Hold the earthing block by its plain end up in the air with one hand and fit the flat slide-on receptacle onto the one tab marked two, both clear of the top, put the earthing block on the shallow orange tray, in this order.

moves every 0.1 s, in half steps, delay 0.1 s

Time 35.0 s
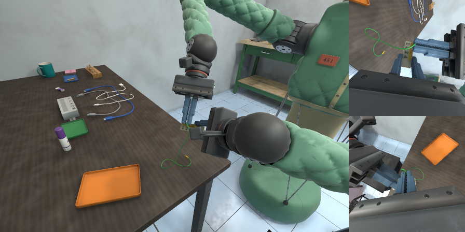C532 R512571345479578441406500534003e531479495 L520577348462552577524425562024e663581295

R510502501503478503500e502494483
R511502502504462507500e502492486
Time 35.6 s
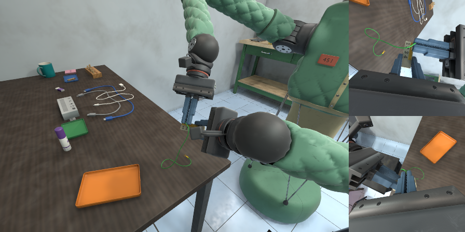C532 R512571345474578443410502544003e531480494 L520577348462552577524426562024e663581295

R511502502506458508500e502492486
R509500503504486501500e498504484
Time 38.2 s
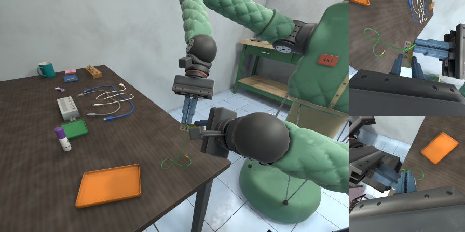C532 R513572346479578441406500534003e531480496 L520577348462552577524425562024e663581295

R506504503503502497500e498502479
R511504502506462505500e498504490
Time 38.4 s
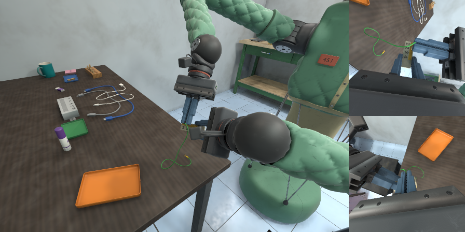C532 R512571346474578443410502544003e531481495 L520577348462552577524425562024e663581295

R509504505504478504500e497506489
R503504506501522496500e490524482
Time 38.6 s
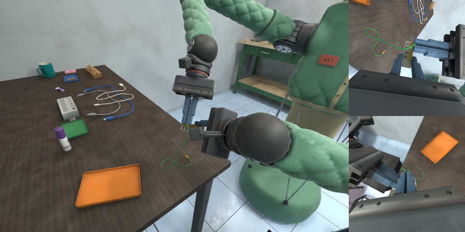C532 R513572345481578440405500530003e531480496 L520577348462551577524425562024e663581295

R502502504500538492500e487528479
R506504503501502499500e497506480
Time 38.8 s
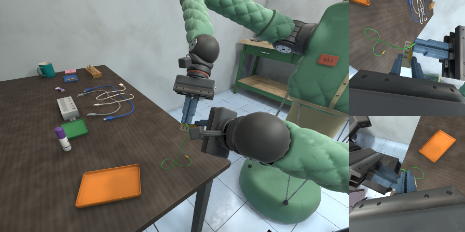C532 R512571346475578443409502542003e531480496 L520577348462552577524426562024e663581295

R511504502504462507500e502492486
R510502504504474504500e504492481
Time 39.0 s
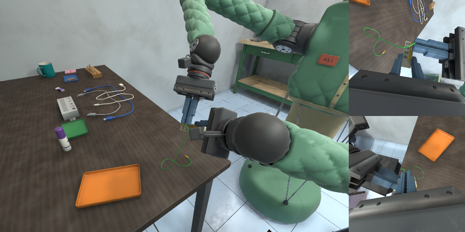C532 R512572346477578442407501538003e530481496 L520577348462552577524425562024e663580295

R506502505501518496500e498504476
R502502504500540492500e495508470
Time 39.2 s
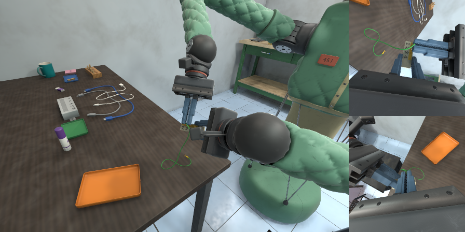C532 R513572346480578441406500533003e531479496 L520577348462551577524425562024e664581295

R504504504503510497500e498500476
R509504503506468505500
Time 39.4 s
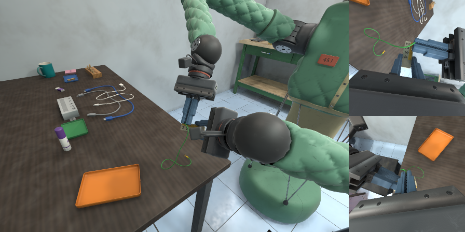C532 R512572346473578443411503545003e531479495 L520577348462552577524425562024e663581295

R510502504504468507500
R506502505501508499500e494512483
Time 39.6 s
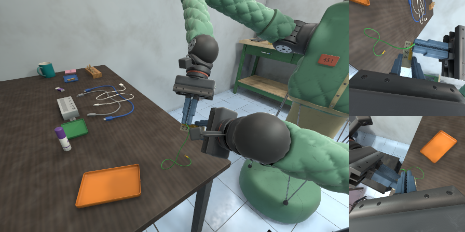C532 R513572346480578441405500532004e532478495 L520577348461551577524425562024e663581295

R503504506500540492500e489522476
R506504503501518496500e492514479
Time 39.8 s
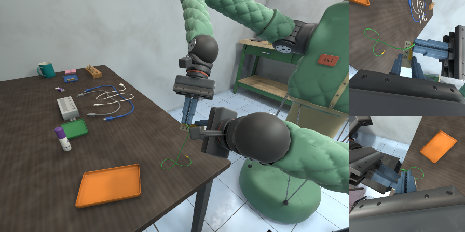C532 R512572346474578443410502544003e531479495 L520577348462552577524425562024e663581295

R509504503504474504500e502494483
R510502504506462505500e502492486
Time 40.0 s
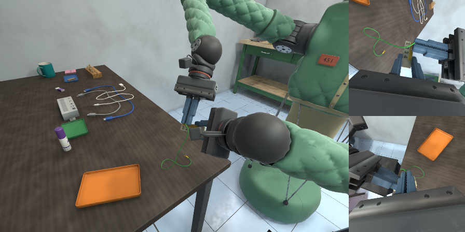C532 R513572346475578442409501542003e531480495 L520577348462552577524425562024e663581295

R507502504501498499500e493516488
R503504506500536492500e481542485
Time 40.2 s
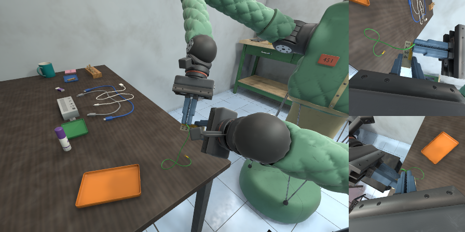C532 R513572346480578440405500531004e532477495 L520577348461551577524425562024e664581295

R503504506501524496500e488526483
R507504501504482504500
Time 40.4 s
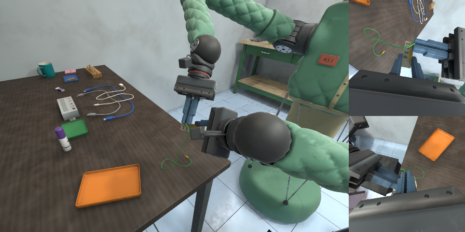C532 R513572346474578443411502545003e531480495 L520577348462552577524426562024e664581295

R510502501504462507500
R507502504503496500500e494514486
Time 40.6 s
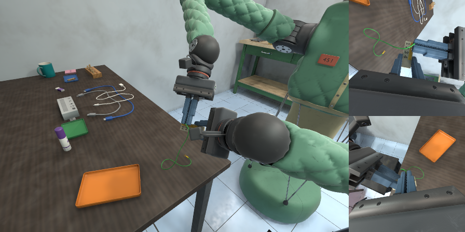C532 R513572346478578441406500534003e531480496 L520577348462552577524425562024e663581295

R502504507500536492500e494512475
R504504504501526493500e500496470
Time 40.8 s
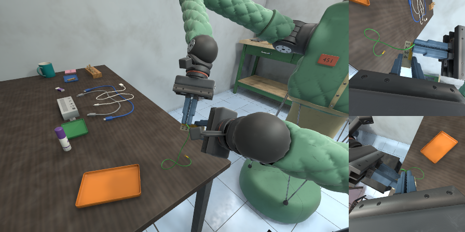C532 R513572346477578442407500537003e531481496 L520577348462552577524425562024e664581295

R509504503503482503500
R510502501506460508500
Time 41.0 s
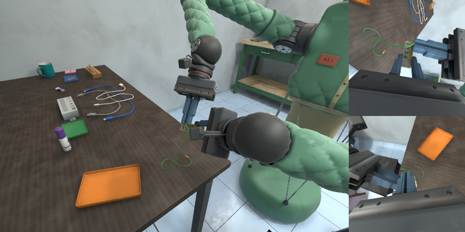C532 R513572346475578443410502543003e531480495 L520577348462552577524425562024e663581295

R506502505503492500500e494510486
R503502506500534492500e488524481
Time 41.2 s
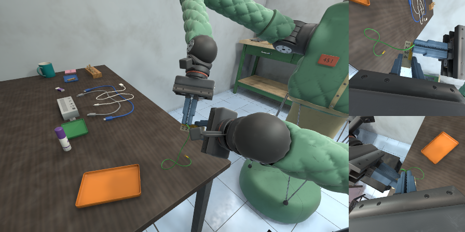C532 R513572346480578440405499530003e531480496 L520577348461551577524425562024e663581295

hold
R507504501504488501500e502494477
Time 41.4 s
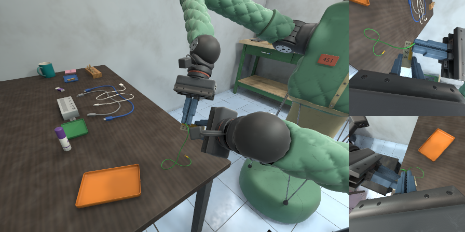C532 R513572346474578443410502544003e530481496 L520577348462552577524425562024e663580295

R510502501504460507500e511474477
R509500503503486503500e510472471
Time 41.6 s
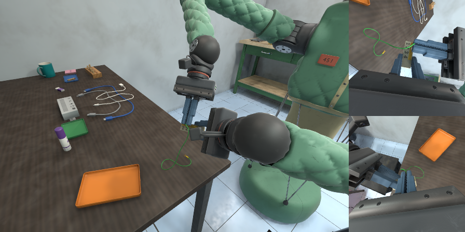C532 R513572346478578441406501535003e531480496 L520577348462551577524425562024e663581295

R503502506500528494500e507480460
R502502504500538492500
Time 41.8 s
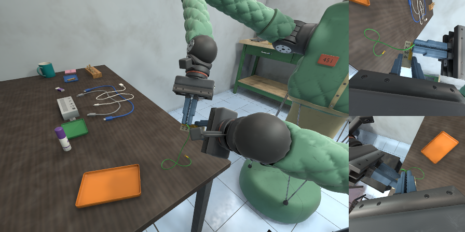C532 R513572346478578441406500535003e532477495 L520577348461551577524425562024e664581295

R503500500503508497500
R504498498503484503500
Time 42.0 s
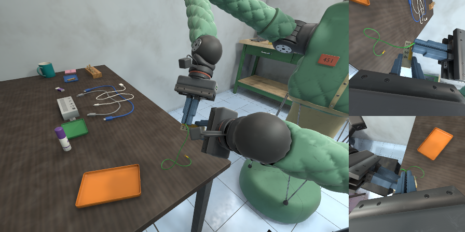C532 R513572346474578443410502544003e534474492 L520577348462551577524425562024e663581295

R506498500503484503500
hold
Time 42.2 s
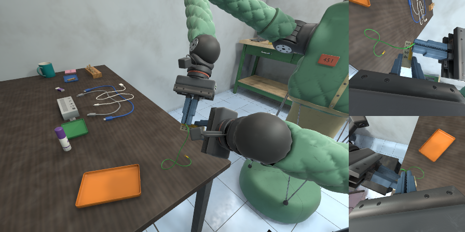C532 R512572346476578442408501539003e534474493 L520577347461551577524425562024e663581295

hold
hold
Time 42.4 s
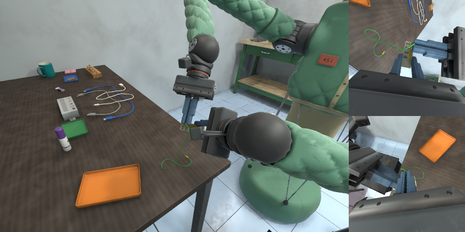C532 R513572346477578442407501538003e534474493 L520577348461551577524425562024e664581295

R504496498
R501494496
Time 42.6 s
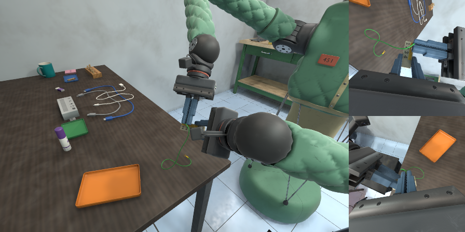C532 R513572345477578442407501538003e534474493 L520577347461551577524425562024e664581295

R501492493
R501492493
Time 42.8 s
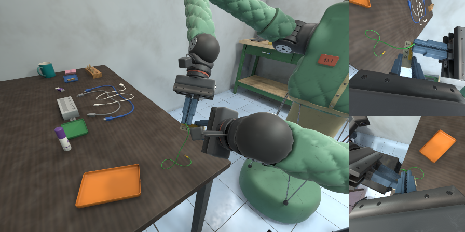C532 R512571345477579443407501538003e534473492 L520576347460551576524425562024e664581295

hold
hold
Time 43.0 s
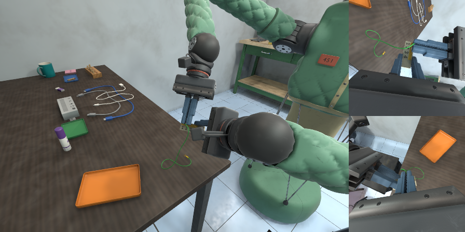C532 R512571345477579443407501538003e534473492 L520576347460551576524425562024e664581294

hold
R503498500
R504500501500502500517
hold
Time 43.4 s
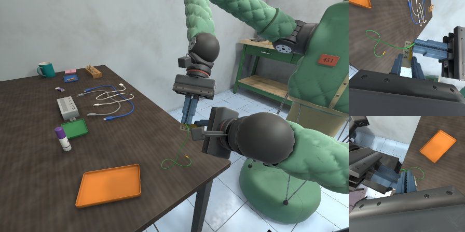C532 R512571345477579443407501538003e534473492 L520576347460551576524425562024e664581294

R503498500
hold
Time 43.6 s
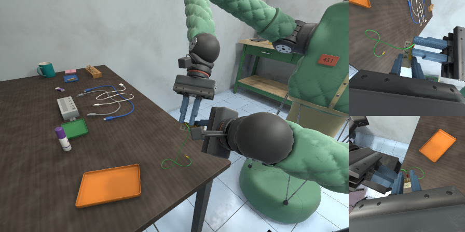C532 R513571345477579443408501538020e534473491 L520576347460551576524425562024e664581294

R504494501
R506486505
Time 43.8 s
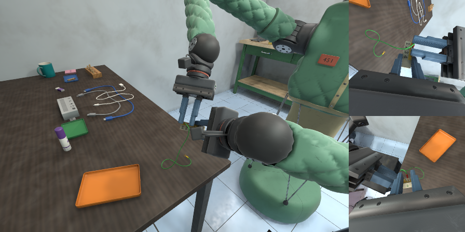C532 R512571345477579443408501538020e534473491 L520576347460551577524425562024e664581295

R509476511
R510462518
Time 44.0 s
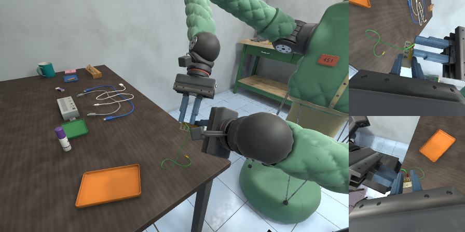C532 R513570346477579443408501538020e534473492 L520576347460551577524425562024e664581295

R513448524e502500524
R515442525
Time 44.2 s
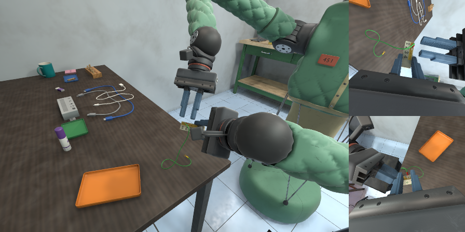C532 R514566348477579443408501538020e535471495 L520576347460551577524425562024e664581294

R513438524
R512432522
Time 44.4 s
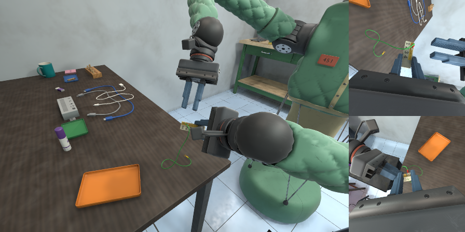C532 R515560350477579443408501538020e536470499 L520576347460551576524425562024e664581294

R512432522
R510444518
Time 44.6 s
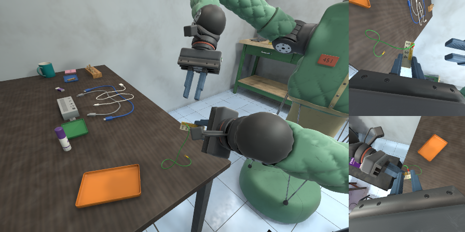C532 R516553353477579443408501538020e538468503 L520576347460551576524425562024e664581294

R509456514
R506476508
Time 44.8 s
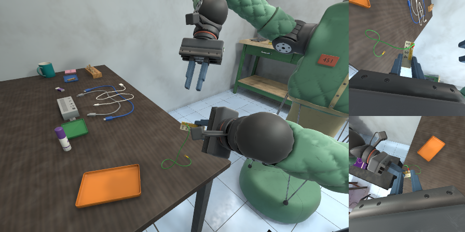C532 R516548355477579443408501538020e539466507 L520576347460551576524425562024e664581294

hold
hold
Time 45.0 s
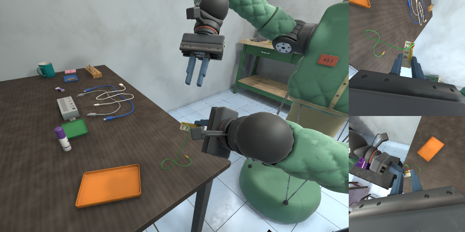C532 R517546355477579443408501538020e540465508 L520576347460551576524425562024e664581295

hold
hold
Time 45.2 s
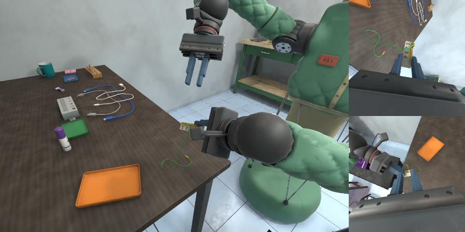C532 R516546355477579443408501538020e540465508 L520576347460551577524425562024e664581295

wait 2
R504498498
hold
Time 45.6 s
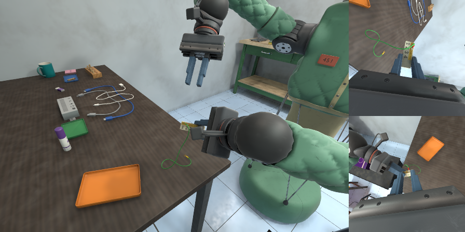C532 R517546355477579443408501538020e540465508 L520576347460551576524425562024e664581295

hold
hold
R504496501 L484502493494496500500
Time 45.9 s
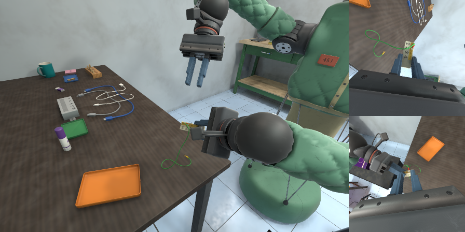C532 R517546355477579443408501538020e540465508 L520576347460551576524425562024e664581294

L463510484489490500500
L441516475480482501500
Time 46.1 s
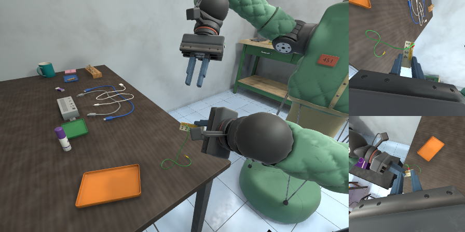C532 R517546355477579443408501538020e540465508 L519577347460552575523426563024e663580295

L427522467476476499500
L420522463473474499500
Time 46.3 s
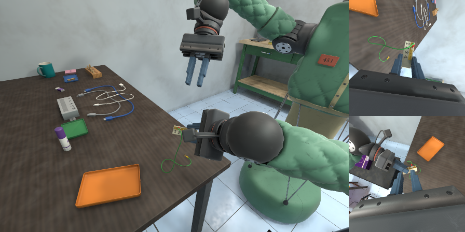C532 R517546355477579443408501538020e540465508 L512579344456556570520430569024e660577296

L417524463472474501500
L420522463472472501500
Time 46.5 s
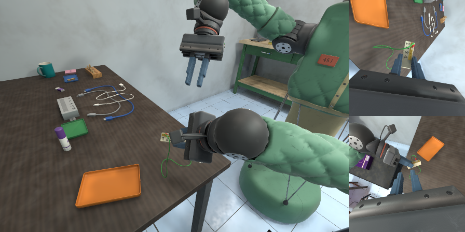C532 R517546355477579443408501538020e540465508 L504582340450563560513437576024e655572297

L425520466473472499500
L428522468472472501500
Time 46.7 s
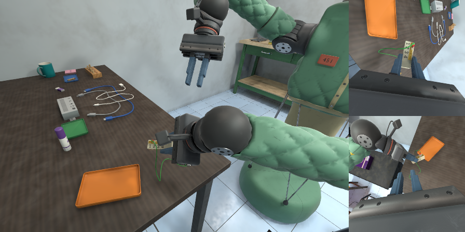C532 R517546355477579443408501538020e540465508 L495585337445568549505445583024e650568300

L434522474472474501500
L440520476472474501500
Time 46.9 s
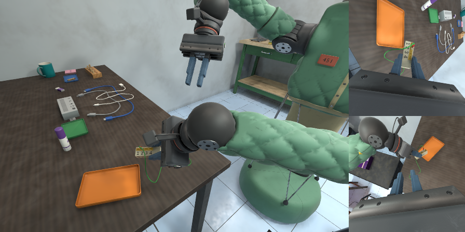C532 R517546355477579443408501538020e540465508 L487588333442572537497453588024e645563303

L446520479473474499500
L451520485472474498500
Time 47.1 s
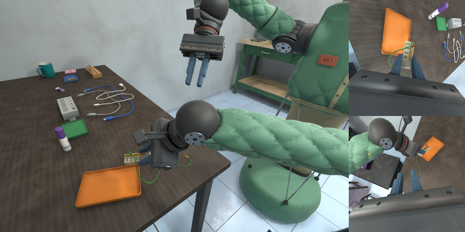C532 R517546355477579443408501538020e540465508 L480591331439575524489462592024e640559307

L456520489472474498500
L462518491472472501500
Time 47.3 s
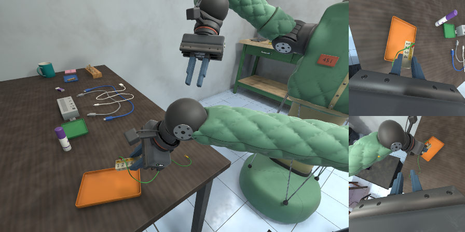C532 R517546355477579443408501538020e540465508 L474593329438578511480471594024e635556311

L466518493472474501500
L466516493472474501500
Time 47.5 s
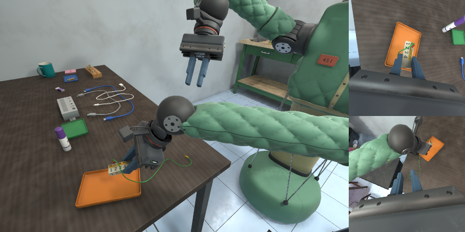C532 R517546355477579443408501538020e540465508 L470596328438578497471480594024e631553316

L466516495473474499500
L474512498479478499500
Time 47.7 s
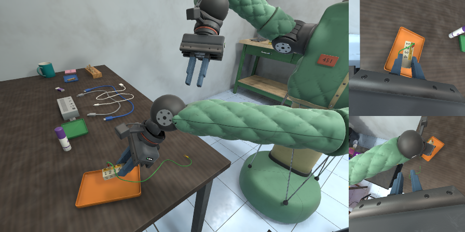C532 R517546355477579443408501538020e540465508 L466598327439577484463490592024e626551322

L484506499483484501500
L496500496
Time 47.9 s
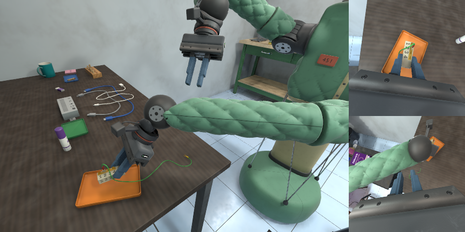C532 R517546355477579443408501538020e540465508 L462600327441576473455497589024e622549329

hold
R504496498
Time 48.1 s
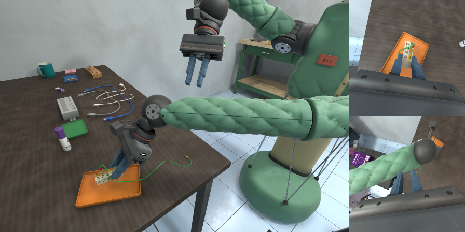C532 R517546355477579443408501538020e540465508 L461601327442575468452501588024e620549331

hold
L503500503
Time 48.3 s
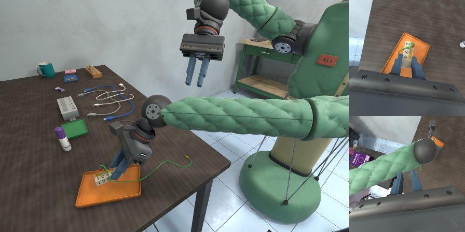C532 R517546355477579443408501538020e540465508 L461601326442575468452500588024e620549331

L503518503499500499500
L503536503
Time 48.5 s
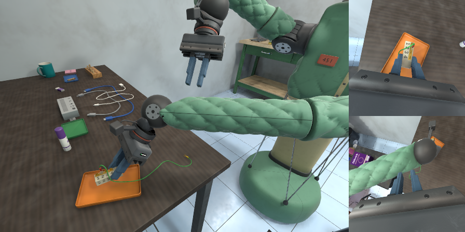C532 R517546355477579443408501538020e540465508 L461601326442575468452500588024e620549332

L503540503
L504532501
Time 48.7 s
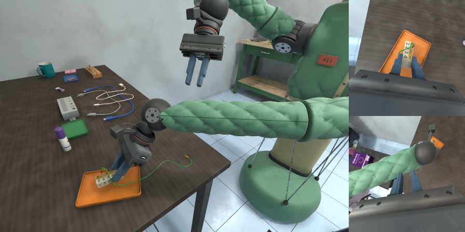C532 R517546355477579443408501538020e540465508 L461605327442575468452501588024e619551333

L504524501
R504496501 L504514501
